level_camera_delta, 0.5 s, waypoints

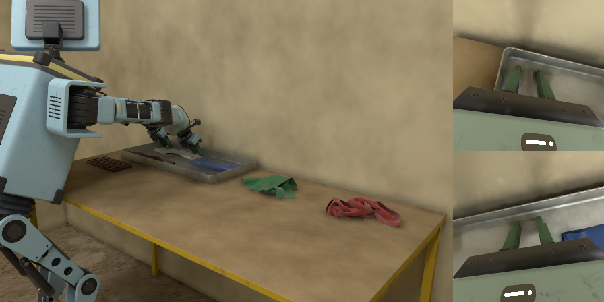R -135 543 2012, 40 79 47, 76 -1 -65, 32. L -301 544 2152, 40 79 47, 76 0 -65, 33. Base. Camera 1366, 0 26 97, 100 -1 0

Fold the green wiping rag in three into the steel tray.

R500480499499500501500 L498480499500500501499
